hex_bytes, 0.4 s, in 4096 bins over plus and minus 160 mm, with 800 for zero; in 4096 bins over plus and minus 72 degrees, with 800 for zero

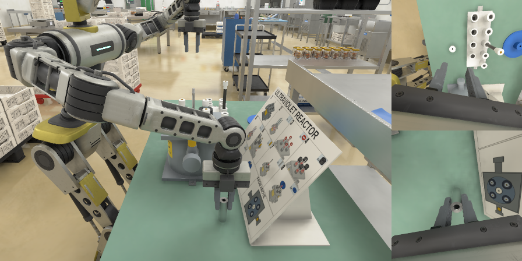R 74 469 501, 0 100 0, 100 0 -2, 20. L -16 191 1159, 0 100 0, 96 0 -29, 38. Base. Camera 523, 0 45 89, 100 -1 0

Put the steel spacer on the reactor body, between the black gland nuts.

8367F5601800800800FC8800800800800800800A88800800800
